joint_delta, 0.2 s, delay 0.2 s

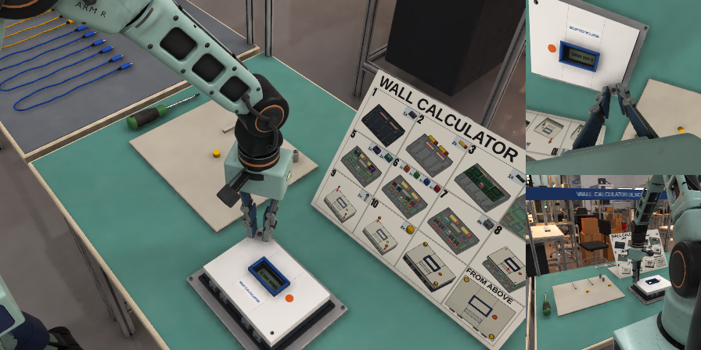R joints 27 38 9 105 -9 37 -44, 487 -165 74, 0 0 -100, -52 85 0, 17. Torso joints 424. Base. Camera 140 -582 790, 44 52 -73, 76 -65 0

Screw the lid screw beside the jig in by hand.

R599517625501374514092500 B500500500
